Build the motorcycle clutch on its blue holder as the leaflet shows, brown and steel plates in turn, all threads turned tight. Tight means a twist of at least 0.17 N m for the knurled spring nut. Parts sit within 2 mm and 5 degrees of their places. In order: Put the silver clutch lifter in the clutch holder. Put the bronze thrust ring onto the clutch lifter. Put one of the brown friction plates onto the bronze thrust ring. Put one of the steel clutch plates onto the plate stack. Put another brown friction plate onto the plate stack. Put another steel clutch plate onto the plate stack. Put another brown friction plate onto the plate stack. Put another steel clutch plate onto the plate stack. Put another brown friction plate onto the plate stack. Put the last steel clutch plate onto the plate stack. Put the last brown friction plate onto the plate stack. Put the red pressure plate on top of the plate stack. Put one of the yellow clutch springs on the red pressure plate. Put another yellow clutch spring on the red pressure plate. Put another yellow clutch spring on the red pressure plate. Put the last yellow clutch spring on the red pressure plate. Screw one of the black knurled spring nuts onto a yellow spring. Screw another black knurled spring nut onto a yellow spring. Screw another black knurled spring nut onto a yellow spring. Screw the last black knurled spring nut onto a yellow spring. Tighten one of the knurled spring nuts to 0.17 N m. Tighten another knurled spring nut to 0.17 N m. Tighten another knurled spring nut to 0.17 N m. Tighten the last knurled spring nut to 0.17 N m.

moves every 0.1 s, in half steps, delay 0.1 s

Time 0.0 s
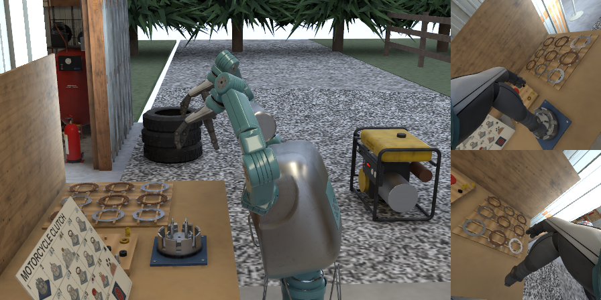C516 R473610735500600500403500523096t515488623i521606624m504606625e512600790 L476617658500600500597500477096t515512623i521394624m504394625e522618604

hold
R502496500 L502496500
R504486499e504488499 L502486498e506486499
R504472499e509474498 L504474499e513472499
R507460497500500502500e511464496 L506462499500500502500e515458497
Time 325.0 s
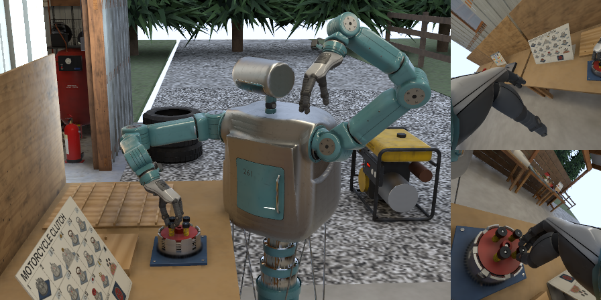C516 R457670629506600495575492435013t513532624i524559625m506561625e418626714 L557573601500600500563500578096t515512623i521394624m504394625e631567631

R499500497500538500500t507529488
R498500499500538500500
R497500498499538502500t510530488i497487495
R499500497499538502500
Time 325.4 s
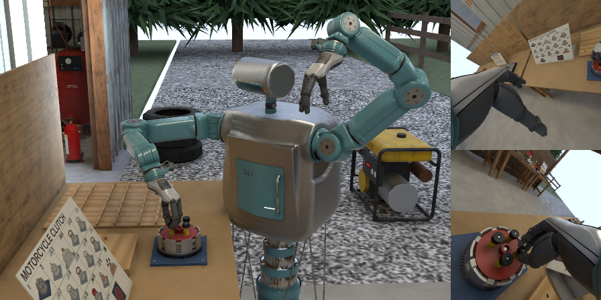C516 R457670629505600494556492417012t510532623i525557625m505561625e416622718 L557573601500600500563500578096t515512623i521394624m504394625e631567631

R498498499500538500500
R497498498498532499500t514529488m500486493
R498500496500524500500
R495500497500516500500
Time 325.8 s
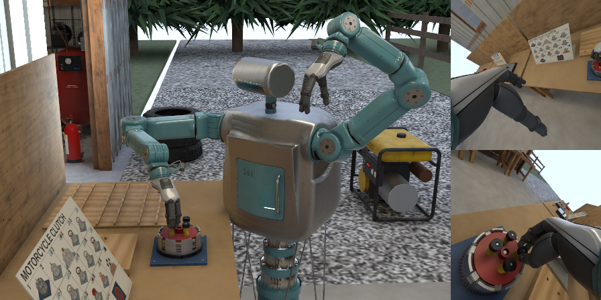C516 R457670629503600492534492406011t510532624i525556625m505562625e416620720 L557573601500600500563500578096t515512623i521394624m504394625e631567631

R495500497500514500500e501492498
R495500497499514502500
R495498497499514502500
R495500497500512500500t513529488i496489495m500484492
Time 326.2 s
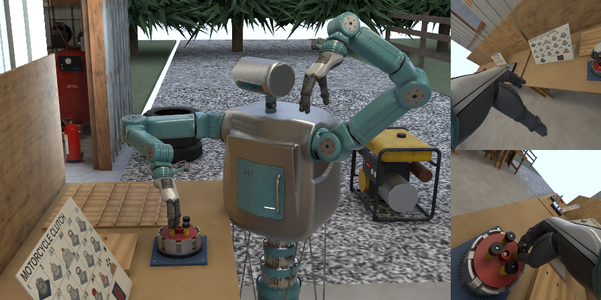C516 R458670629502600492524492403011t511533623i525555625m505563625e416619720 L558573601500600500563500578096t515512623i521394624m504394625e631567631

hold
hold
Rt514529488
hold
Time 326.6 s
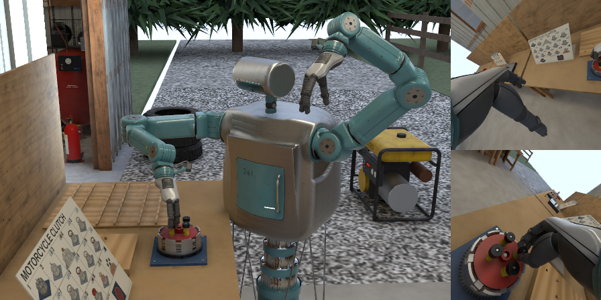C516 R458670629502600492520492402011t511533624i524555625m506563625e416620720 L557573601500600500563500578096t515512623i521394624m504394625e631567631

R498500499500500500500
Rt514530487m499483492
hold
hold
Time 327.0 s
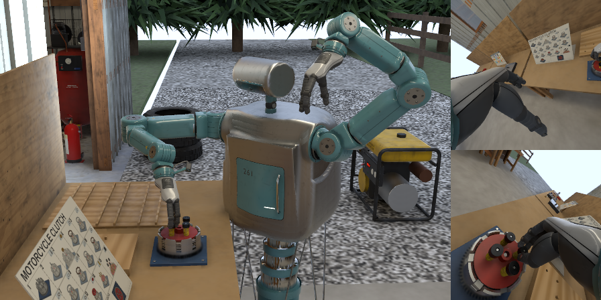C516 R458670629502600492521492402011t512533624i524555625m506563625e416620720 L557573601500600500563500578096t515512623i521394624m504394625e631567631

R498500499500500500500t507527488i497488495m501481491
Rt494512495m501486494
Rt493511495m500487494
Rt493511494
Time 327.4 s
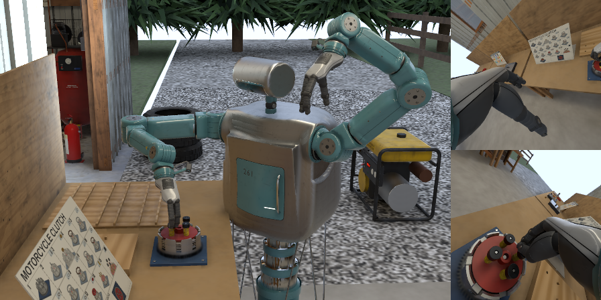C516 R458670628503600491521491403000t526549618i523554624m507559624e416620719 L557573601500600500563500578096t515512623i521394624m504394625e631567631

Ri497488495m499486493
Rt494509493i497488495
Rt495502497i499493498m500490496
Rt493487502i501505501m501500499
Rt491475505i502514502m501507500
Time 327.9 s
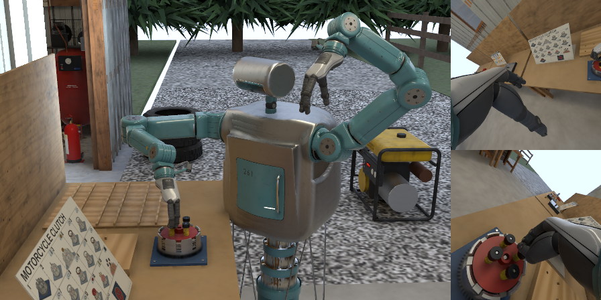C516 R459670628503600491521491403000t525549617i522556625m505559625e416620719 L557573601500600500563500578096t515512623i521394624m504394625e631567631

Rt491474506i501514502m501508500
Rt489475506i501510501m501507500
Rt492485503i501503500
Rt496496501m500501500
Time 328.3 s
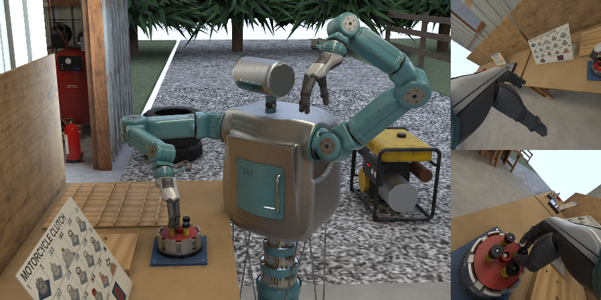C516 R458670629503600491521491403028t517526622i523570627m507568625e416620720 L557573601500600500563500578096t515512623i521394624m504394625e631567631

Rt498497501i500499499
Rt499499502
Rt499499502i500499499m500499500
hold
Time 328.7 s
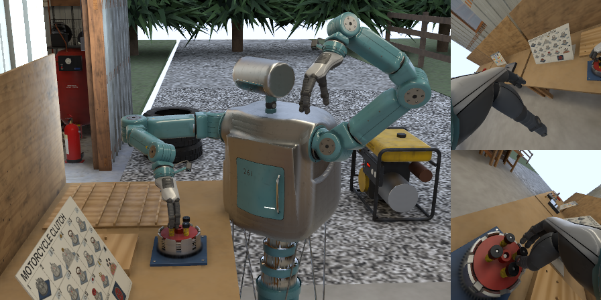C516 R458670629503600492521491403028t514525624i524569626m507568625e416619720 L557573601500600500563500578096t515512623i521394624m504394625e631567631

Rt500499501
Rt500499501i500499499
R499502502t501499501i500499500
Rt501499501
R497494498499496502500
R495486497499490502500
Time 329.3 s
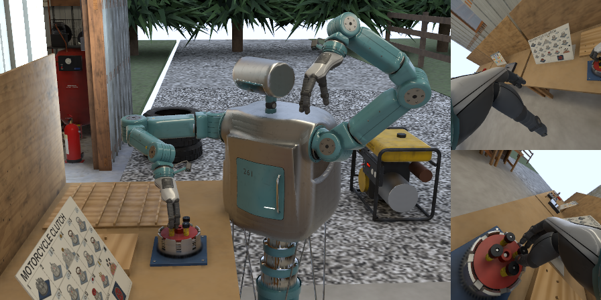C516 R458670629503600492521492403025t514527625i524567625m507567625e416620720 L557573601500600500563500578096t515512623i521394624m504394625e631567631

R495482497499484502500t501499500
R500484500500482500500t501500499
R506490499500478500500
R511494498500472500500
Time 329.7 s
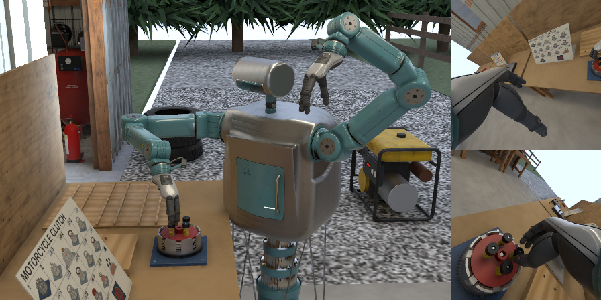C516 R457667629503600492532492406026t515526625i524567626m507567625e416618720 L557573601500600500563500578096t515512623i521394624m504394625e631567631

R516498498500466500500t500500499
R516500501500462500500
R516502501500462500500
R516500501500462500500
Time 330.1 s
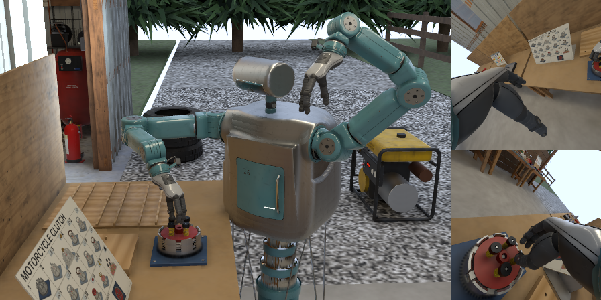C516 R460666629504600493555492417026t515526624i524567626m507567625e416619718 L557573601500600500563500578096t515512623i521394624m504394625e631567631

R517500499498462499500
R517500499500462500500e508508474
R517500499499462502500e509506472
R516500501499462502500e509508475
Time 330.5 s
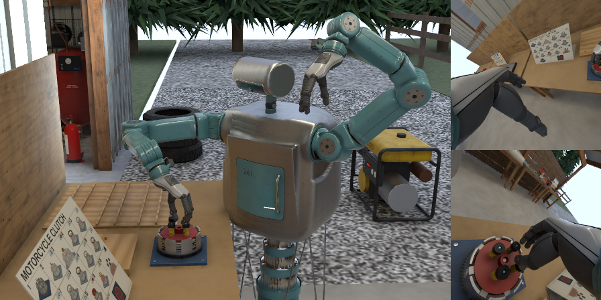C516 R464666629506600494575491435026t515526624i524567626m507567625e418622713 L557573601500600500563500578096t515512623i521394624m504394625e631567631

R513502502500468500500e509508475
R510502499500476500500
R506508499500482500500
R503512499500486500500
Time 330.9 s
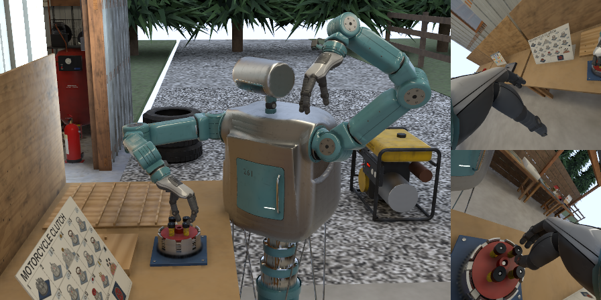C516 R467667629507600495588491453026t515526624i524567626m507567625e420624708 L557573601500600500563500578096t515512623i521394624m504394625e631567631

R500516500500488500500
R500516500500490500500
R500510500
R500504500
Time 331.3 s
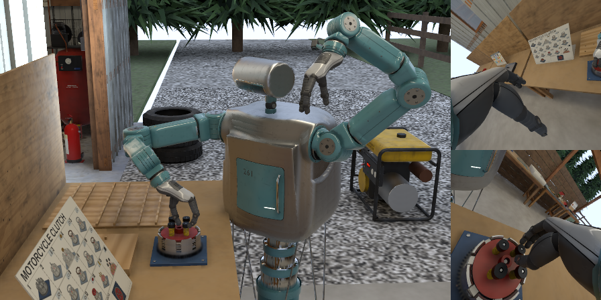C516 R467670629508600496591491460026t515526624i524567626m507567625e421626706 L557573601500600500563500578096t515512623i521394624m504394625e631567631

hold
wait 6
R500488500
R500474500
R500468500
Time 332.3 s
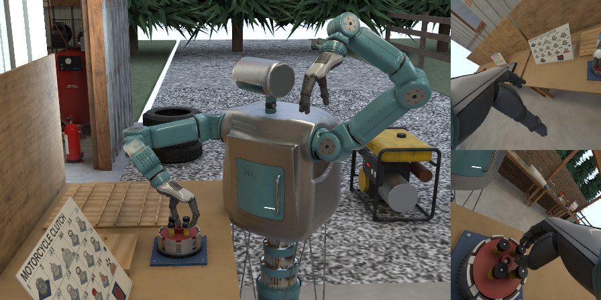C516 R467669629508600496591491460026t515526624i524567626m507567625e421626706 L557573601500600500563500578096t515512623i521394624m504394625e631567631

R500470500
R500482500
hold
hold
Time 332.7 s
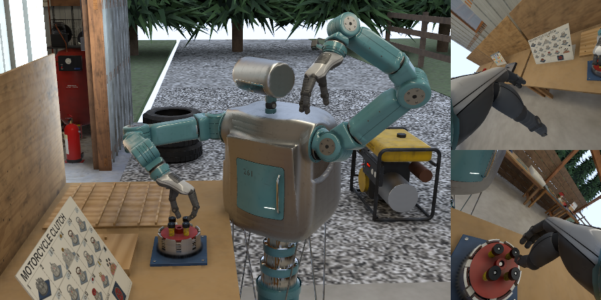C516 R467664629508600496591491460026t515526624i524567626m507567625e421623706 L557573601500600500563500578096t515512623i521394624m504394625e631567631

Rt500498500i500503500m500503500
Rt500492500i500508500m500508500
Rt500487500i500514500m500514500
Rt500483500i500517500m500517500
Rt500482500i500518500m500517500
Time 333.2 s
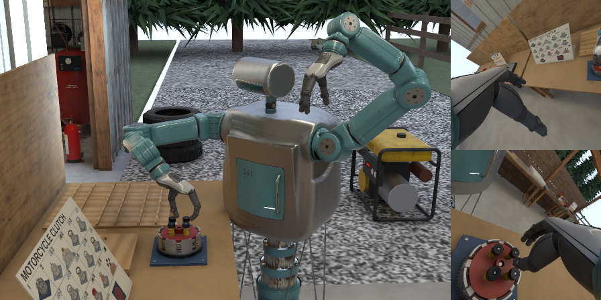C516 R467664629508600496591491460046t515517624i524578626m507578625e421623705 L557573601500600500563500578096t515512623i521394624m504394625e631567631

Rt500481500i500517500m500517500
Rt500483500i500515500m500517500
Rt500485498i500510499m500515500
Ri500507499
